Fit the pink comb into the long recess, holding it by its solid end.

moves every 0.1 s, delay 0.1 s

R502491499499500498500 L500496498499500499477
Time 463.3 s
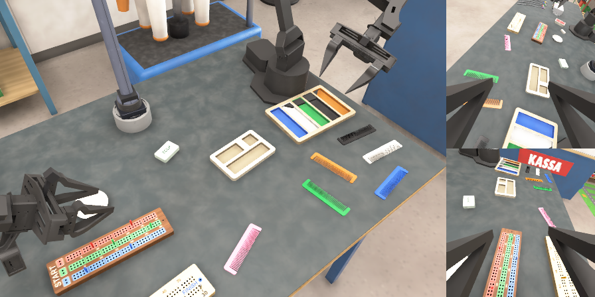C549 R445632338568558545568475431066 L556621406439561449425478563066

L496499494
L490503487499499498500
L480509476500498497500
L470515464500497495500
L465517454500497493500
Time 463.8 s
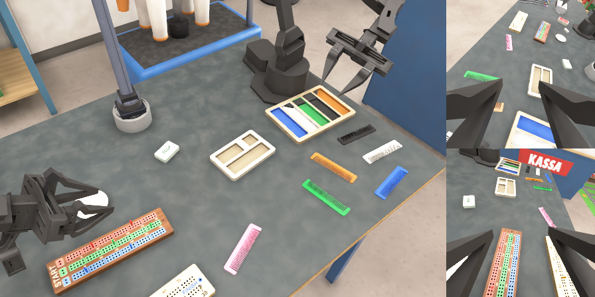C549 R445632338568558545568475431066 L554624402442563449424479561043

L464517447499497492500
L464517445499496491500
L464515444499496491500
L463514444499496491500
L462515444499496491500
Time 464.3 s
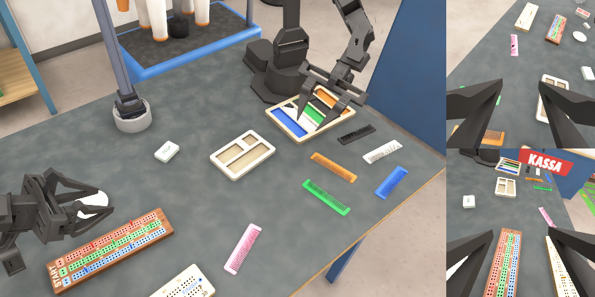C549 R445632338568558545568475431066 L539633383451570448419486557043

L462516446499496491500
L462517447499497492500
L462519448500497492500
L463522449500497492500
L466525452500498492500
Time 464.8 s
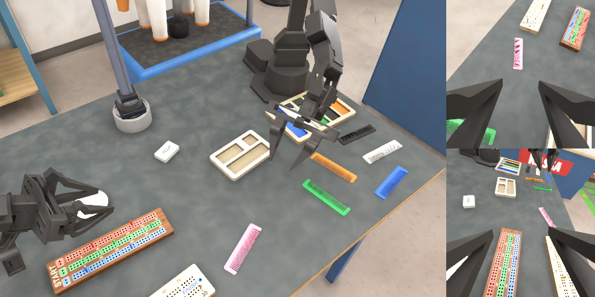C549 R445632338568558545568475431066 L525643363462577448415493552043

L469527456500498493500
L476525462499499495500
L481521470
L487513478
hold
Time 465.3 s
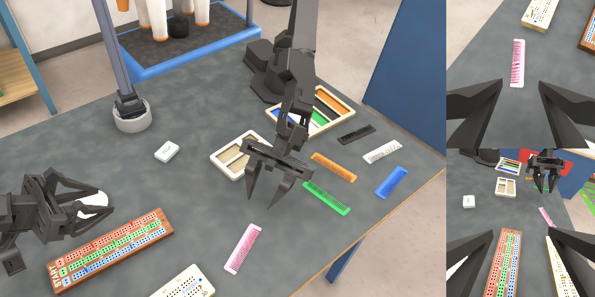C549 R445632338568558545568475431066 L515656350469581450414498551043

L495496490
hold
L497491493497500500497
L497498493499500499497
L497509491501500498500
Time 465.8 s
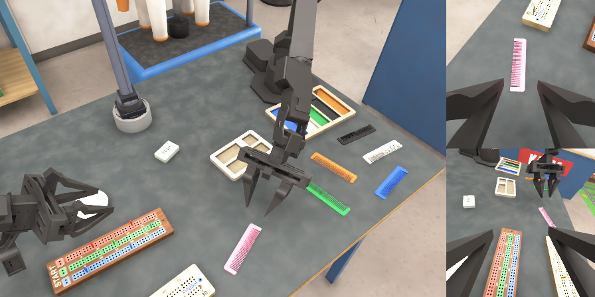C549 R445632338568558545568475431066 L514658349469581450414499551040

L496518490502500498500
L497521489502500497500
L497518489501500498500
L497512490
L497506491499500500500
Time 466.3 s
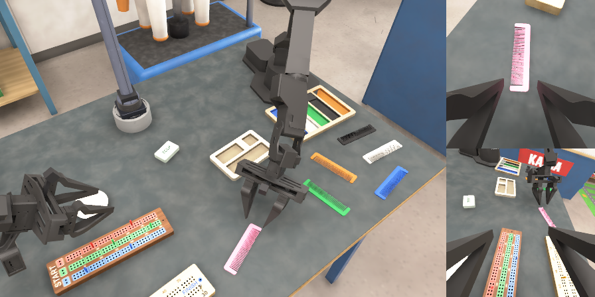C549 R445632338568558545568475431066 L514668347473585455414499550040

L497499492498500500500
L497494493
hold
hold
L497494496
L498500499498500500500
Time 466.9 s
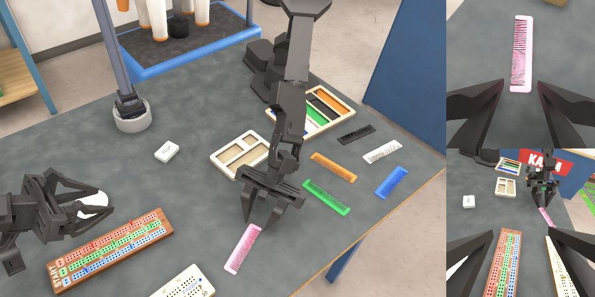C549 R445632338568558545568475431066 L514671347473585456413499550040

L498505500
L498508502
L498505500
hold
L498499499499501500460
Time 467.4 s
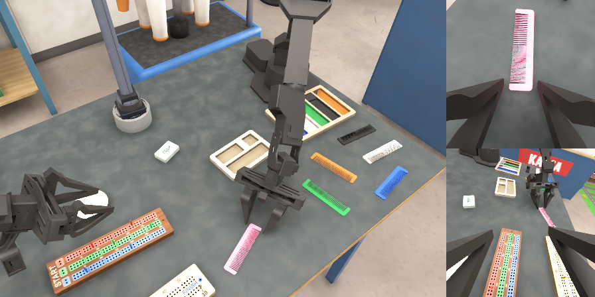C549 R445632338568558545568475431066 L514673347473585455413499550040

hold
L500499498499500500500
hold
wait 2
L503483499498499500500
L504466502497500500500
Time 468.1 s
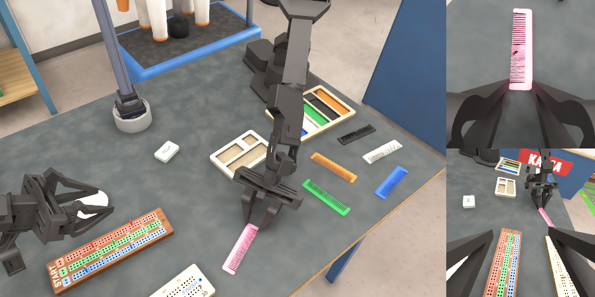C549 R445632338568558545568475431066 L513673347473585455414499551027

L505451511497503500500
L506440521496506500500
L508449535497508500500
L510465546498509500500
L512479554499509500500
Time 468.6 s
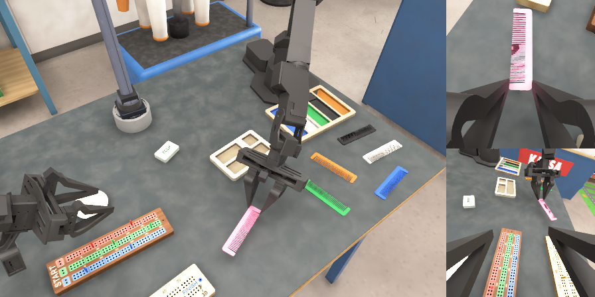C549 R445632338568558545568475431066 L514662354471585457417499555027

L513488558499509501500
L513492560499509501500
L513495560499509500500
L512496560499508500500
L511497560499509500500
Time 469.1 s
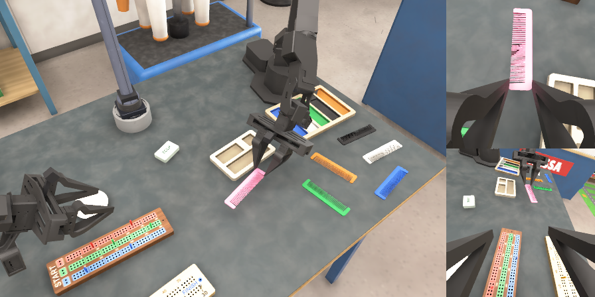C549 R445632338568558545568475431066 L519660377466586463425499567027

L510501557499508500500
L510506551499508500500
L509511540
L507512529499503500500
L505508516
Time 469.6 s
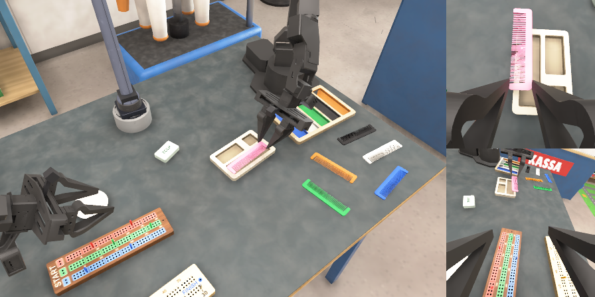C549 R445632338568558545568475431066 L523663400462587468435499576027

hold
hold
hold
L500498496499500499500
L500501495499500498500
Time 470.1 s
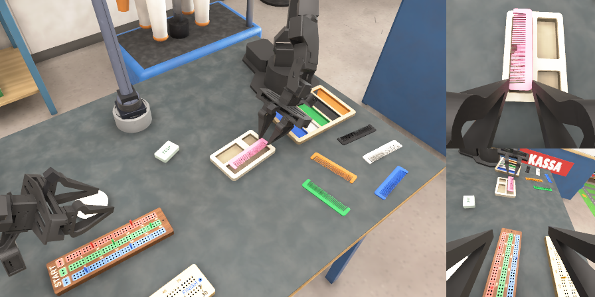C549 R445632338568558545568475431066 L523666404462587469435499576027

L499505497500500498500
L498509499501500499500
L498510500
L498510500
hold
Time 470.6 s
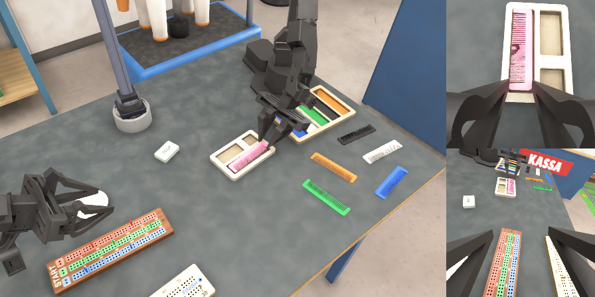C549 R445632338568558545568475431066 L524669404464588470435499576027

hold
hold
L499500500499501500500
hold
hold
L500496497499500500500
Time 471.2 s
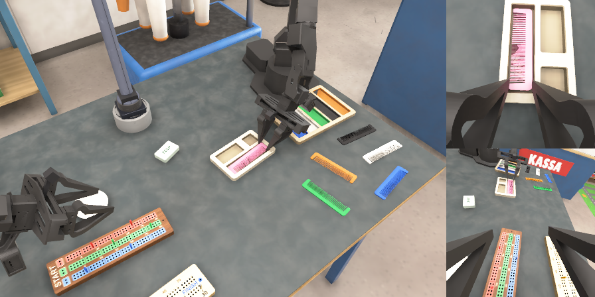C549 R445632338568558545568475431066 L523670404464588470435499576027

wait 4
L500497497
hold
hold
L500497497
L500497497499500500510
L500497497499500500508
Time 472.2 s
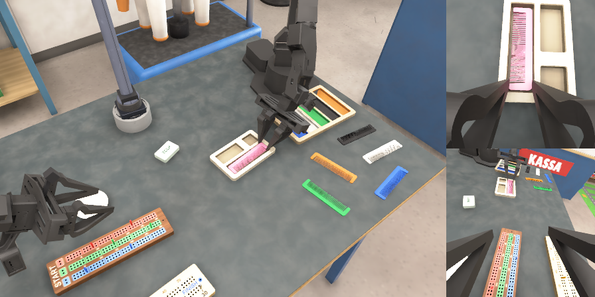C549 R445632338568558545568475431066 L524670405464589471435499576027

hold
hold
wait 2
L499490495498500500500
L499482494497500500515
L500471493496500500500
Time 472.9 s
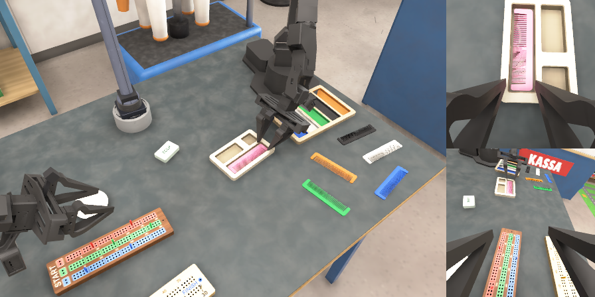C549 R445632338568558545568475431066 L524670405464589471435498576035

L502462493495500501500
L505455497495500502500
L508450501494500503500
L512449503494500503500
L513451505493500504500
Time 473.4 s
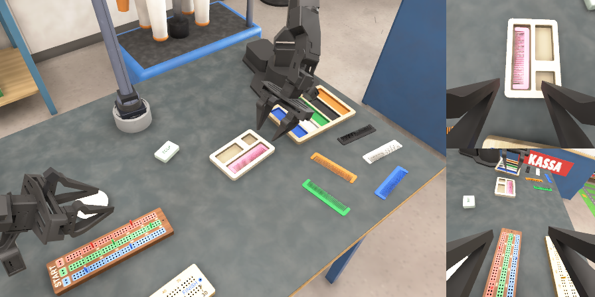C549 R445632338568558545568475431066 L524659405462587469435499576050

L513458505494500503500
L512465504494500503500
L508475501
hold
L502489497497500500500
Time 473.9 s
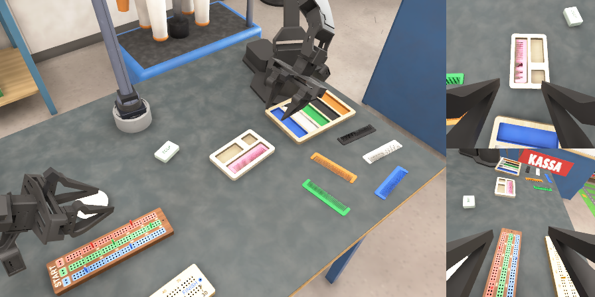C549 R445632338568558545568475431066 L529646409459584465435500576050

hold
L501491495
hold
hold
hold
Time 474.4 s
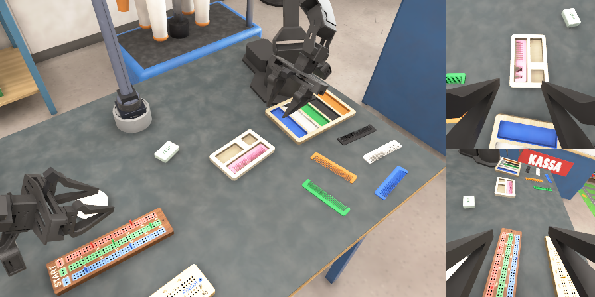C549 R445632338568558545568475431066 L529645409458584465436500576050

hold
hold
hold
hold
hold
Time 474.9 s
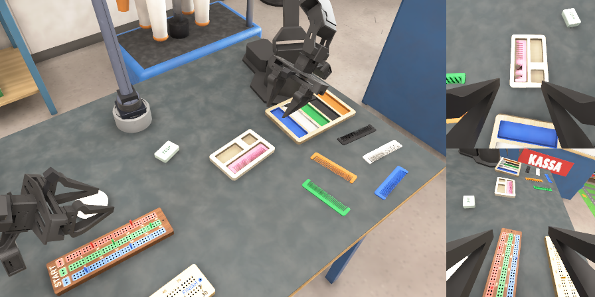C549 R445632338568558545568475431066 L529645409458584465436500576050

done
